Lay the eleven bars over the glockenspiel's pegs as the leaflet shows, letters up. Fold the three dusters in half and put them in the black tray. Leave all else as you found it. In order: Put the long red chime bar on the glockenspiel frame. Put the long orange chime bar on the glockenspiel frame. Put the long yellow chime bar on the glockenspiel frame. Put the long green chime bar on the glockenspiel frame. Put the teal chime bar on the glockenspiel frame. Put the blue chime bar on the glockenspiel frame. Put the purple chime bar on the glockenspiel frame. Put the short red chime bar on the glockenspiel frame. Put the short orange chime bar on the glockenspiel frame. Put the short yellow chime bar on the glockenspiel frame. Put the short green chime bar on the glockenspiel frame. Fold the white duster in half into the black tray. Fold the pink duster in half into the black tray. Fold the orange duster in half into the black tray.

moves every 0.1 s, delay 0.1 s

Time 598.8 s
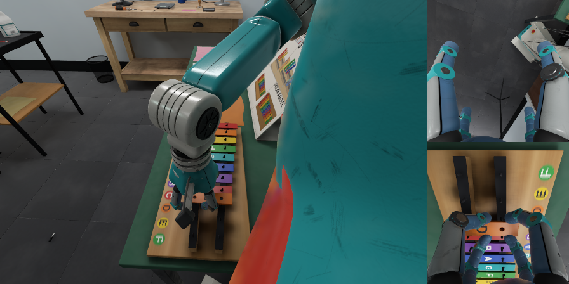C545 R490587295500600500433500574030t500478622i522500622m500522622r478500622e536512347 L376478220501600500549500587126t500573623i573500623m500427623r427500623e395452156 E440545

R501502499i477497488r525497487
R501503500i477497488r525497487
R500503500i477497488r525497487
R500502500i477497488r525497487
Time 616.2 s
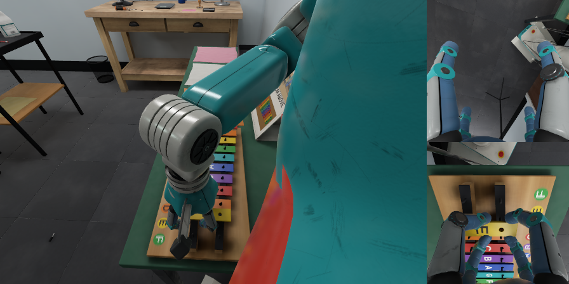C545 R489587286500600500433500574031t500478622i522500622m500522621r478500621e539523339 L376478220501600500549500587126t500573623i573500623m500427623r427500623e395452156 E440545

R501504500t499517491i480495490m494481491r524495486
R501503500t499517491i480495490m494481491r524495486
R501502500t499517491i481494490m494481491r524495486
R501502500t499517491i481494490m494481491r524495486
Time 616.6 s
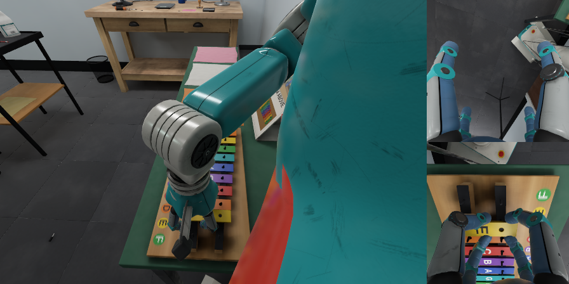C545 R490589286500600500433500574031t500478622i522500622m500522621r478500621e540523338 L376478220501600500549500587126t500573623i573500623m500427623r427500623e395452156 E440545

R501503500t499517491i481494490m494481491r524495486
R501504499t499517491i481494490m494481491r524495486
R500503499t499517491i481494490m494481491r524495486
R500502500t499517491i481494491m494482492r524495487
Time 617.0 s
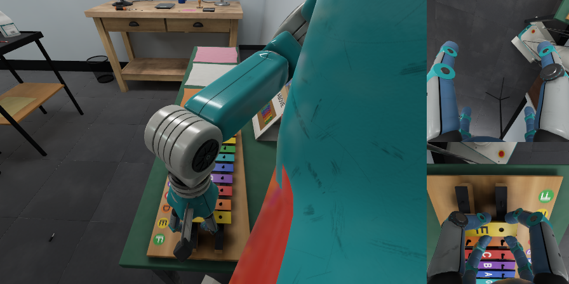C545 R490591286500600500433500574031t500478622i522500621m500522621r478500621e540524338 L376478220501600500549500587126t500573623i573500623m500427623r427500623e395452156 E440545

Rt499517491i481494491m494482492r524494487
Rt499517491i481494491m494482492r524494487
R501498500t499517491i481494491m494482491r524494486
Rt499517491i481494491m494482491r524494486
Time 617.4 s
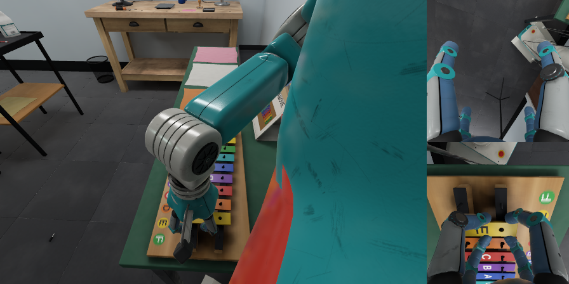C545 R490592286500600500433500574031t500478622i522500621m500522622r478500621e540524337 L376478220501600500549500587126t500573623i573500623m500427623r427500623e395452156 E440545

Rt499517491i481494491m494482491r524494486
R500499500t499517491i481494491m494482491r524494486
Rt499517491i481494491m494482491r524494486
Rt499517491i481494491m494482491r524494486
Rt500510496i489497496m497490496r514498494
R500498500500499500500t500501500i499500500m500499500r502500500
Rt500499500i501500500m500501500r499500500
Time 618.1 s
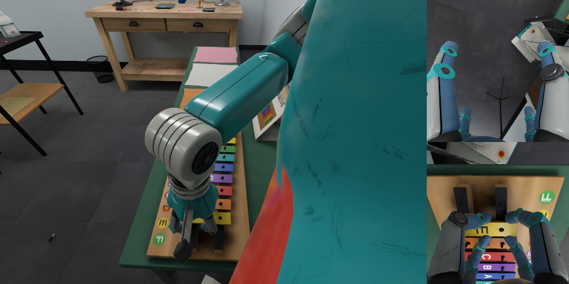C545 R490592286500600500433500574032t500477622i523500622m500523622r477500622e540524337 L376478220501600500549500587126t500573623i573500623m500427623r427500623e395452156 E440545

Rt500498500i502500500m500502500r498500500
Rt500498499i502500499m500502499r498500499
Rm500502500r498500500
R501498500
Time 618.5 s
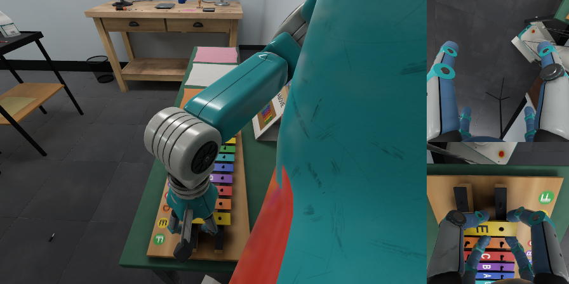C545 R489591286500600500433500574037t500474622i526500622m500525621r476500621e540524338 L376478220501600500549500587126t500573623i573500623m500427623r427500623e395452156 E440545

hold
Rm500502500
R501498500m500501500
hold
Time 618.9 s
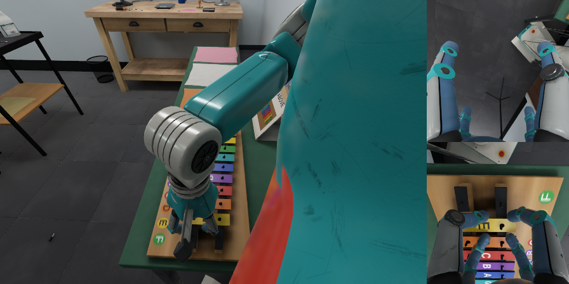C545 R490591286500600500433500574038t500474622i526500621m500526621r475500622e540524338 L376478220501600500549500587126t500573623i573500623m500427623r427500623e395452156 E440545

hold
Rt500498501i502500501m500502501r498500501
Rt500497501r497500501
Ri503500501m500503501
Rm500503501r497500501
R500498500r496500501
R500493500m500503501
R501487501i500500501m500502501r498500501
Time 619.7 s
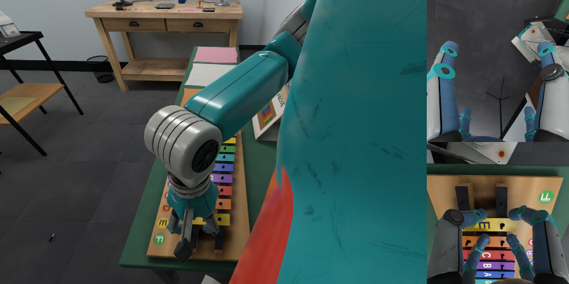C545 R490590286500600500433500574043t500471623i529500622m500528622r472500623e540524338 L376478220501600500549500587126t500573623i573500623m500427623r427500623e395452156 E440545

R505485507t500503499i496500499m500495499r506500499
R511485515500501500500t500500501i499500500m500499500r501500500
R518488526t500505499i493500498m500492498r508500498
R523492534t500499501i501500501m500502501r498500501
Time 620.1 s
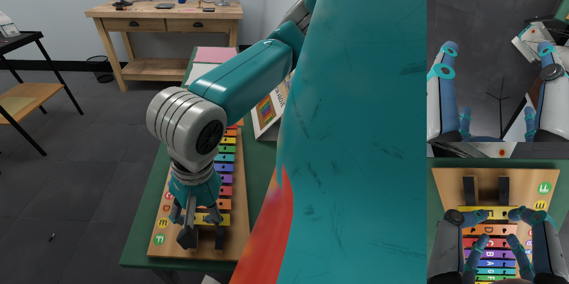C545 R492585290500600500433500574041t500473622i527500622m500527622r474500623e542520341 L376478220501600500549500587126t500573623i573500623m500427623r427500623e395452156 E440545

R527496536i502500501m500502501
R530497534r496500501
R534498530e533466514
R537499528
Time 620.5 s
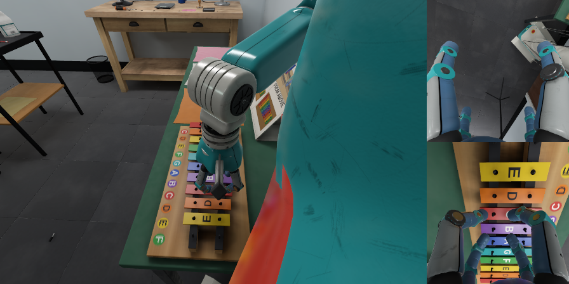C545 R503583305500600500433500574042t500472623i528500623m500528623r473500623e557508349 L376478220501600500549500587126t500573623i573500623m500427623r427500623e395452156 E440545

R539499525
R540499523
R541500520
R542500518
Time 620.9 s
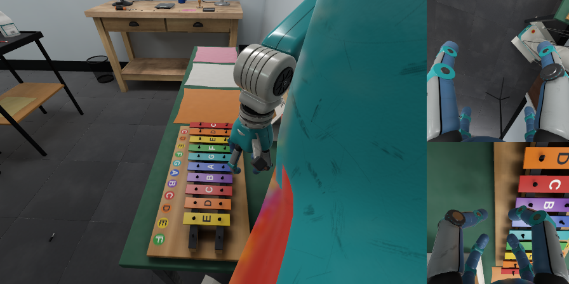C545 R519584316500600500433500574043t500472623i528500623m500528623r472500623e571493352 L376478220501600500549500587126t500573623i573500623m500427623r427500623e395452156 E440545

R543500516
R544500513
R545500510
R545501507
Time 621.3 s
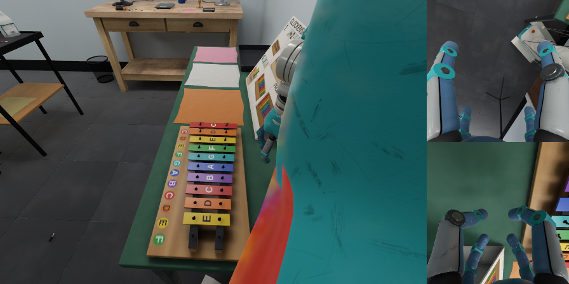C545 R538584323500600500433500574043t500472623i528500623m500528623r472500623e581479351 L376478220501600500549500587126t500573623i573500623m500427623r427500623e395452156 E440545

R545502506
R546502505
R546503506
R545503507
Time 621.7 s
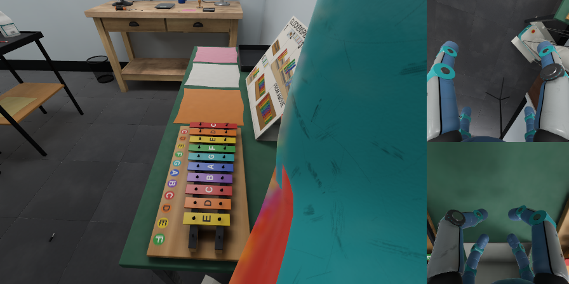C545 R557585326500600500433500574043t500472623i528500623m500528623r472500623e586469349 L376478220501600500549500587126t500573623i573500623m500427623r427500623e395452156 E440545

R544503509
R544504512
R543505514
R542505516
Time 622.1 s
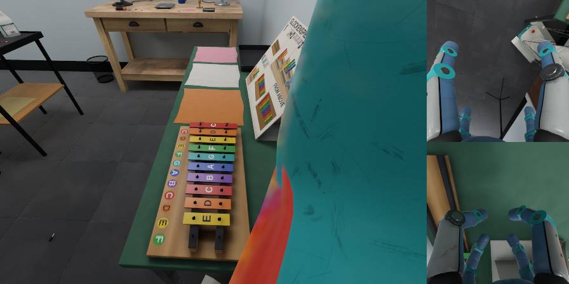C545 R579588331500600500433500575043t500472623i528500623m500528623r472500623e591463346 L376478220501600500549500587126t500573623i573500623m500427623r427500623e395452156 E440545

R537506522
R531507529
R521508536500499500500
R514508540
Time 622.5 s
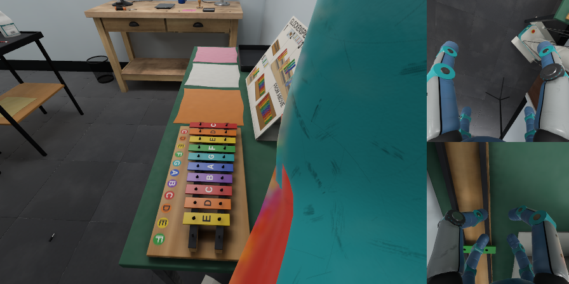C545 R593591340500600500433500575043t500472623i528500623m500528623r472500623e593464344 L376478220501600500549500587126t500573623i573500623m500427623r427500623e394452156 E440545

R510506538
R508505532
R506503524
R505502517
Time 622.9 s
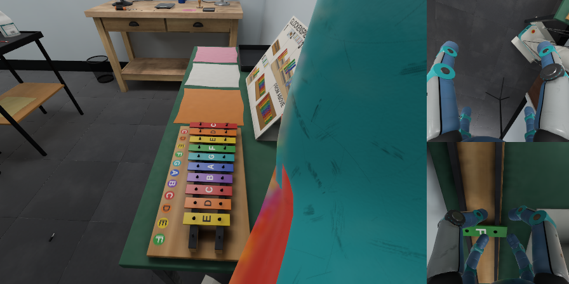C545 R598594357500600500433500574043t500472623i528500623m500528623r472500623e591469346 L376478220501600500549500587126t500573623i573500623m500427623r427500623e395452156 E440545

R503501509500499500500
hold
hold
hold
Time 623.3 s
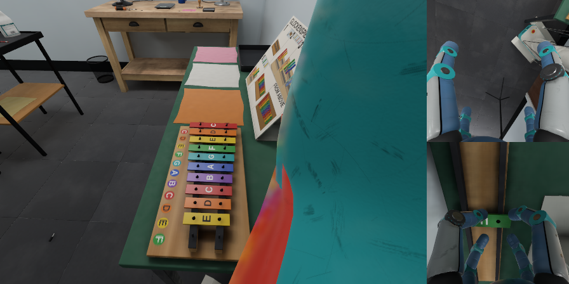C545 R599595361500600500432500573043t500472623i528500623m500528623r472500623e590470346 L376478220501600500549500587126t500573623i573500623m500427623r427500623e395452156 E440545

hold
hold
R501498499
hold
hold
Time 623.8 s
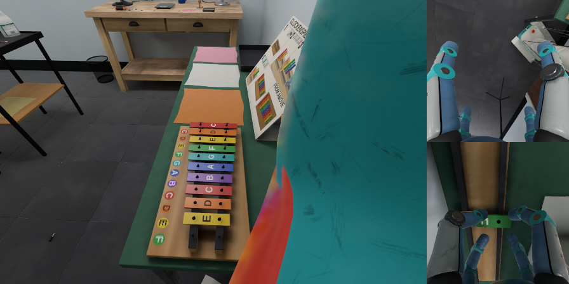C545 R599595360500600500432500573043t500472623i528500623m500528623r472500623e591470346 L376478220501600500549500587126t500573623i573500623m500427623r427500623e395452156 E440545

hold
R500500501500501500500
R501502501500502500500
R501504501500503500500
R501505501500504500500
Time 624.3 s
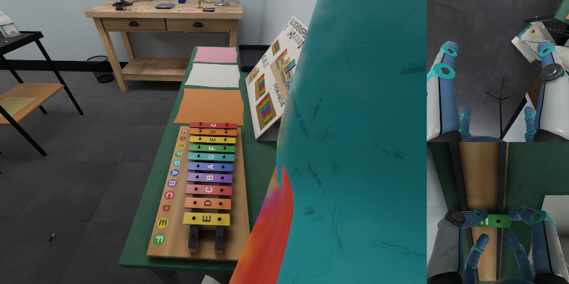C545 R599595361500600500433500574043t500472623i528500623m500528623r472500623e590470346 L376478220501600500549500587126t500573623i573500623m500427623r427500623e395452156 E440545

R501505502
R501504501
R501504500500501500500
R501504499
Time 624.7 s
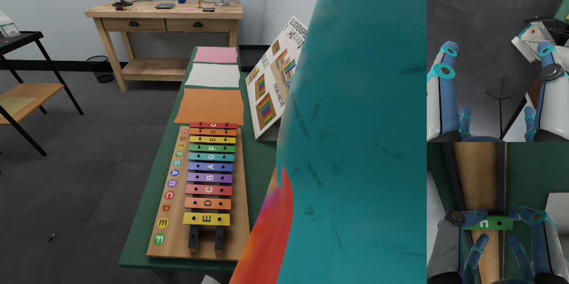C545 R599598361500600500436500577043t500472623i528500623m500528623r472500623e590473346 L376478220501600500549500587126t500573623i573500623m500427623r427500623e395452156 E440545

R501504500
R500503500
R500502500
R500501500
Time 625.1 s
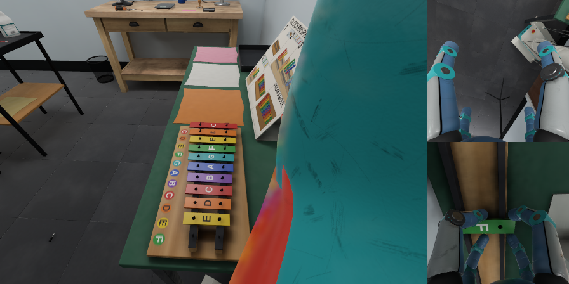C545 R599600361500600500436500577043t500472623i528500623m500528623r472500623e590476346 L376478220501600500549500587126t500573623i573500623m500427623r427500623e395452156 E440545

hold
hold
Rt500505500i495500500m500495500r505500500
hold
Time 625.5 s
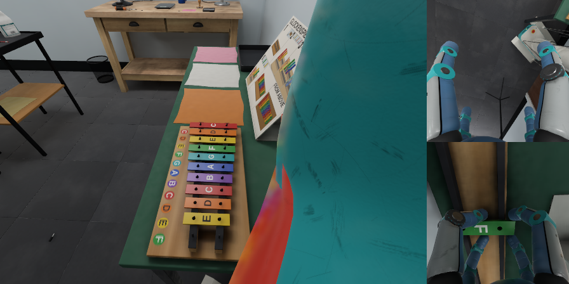C545 R599600361500600500436500577043t500472623i528500623m500528623r472500623e590476346 L376478220501600500549500587126t500573623i573500623m500427623r427500623e395452156 E440545

Rt500505500m500495500r505500500
Rt500504499i494500498m500493498r507500498
Rt500512494i483500492m500482492r517500492
Rt500518491i475500487m500474486r526500486
Rt500516492i478500489m500478488r522500489
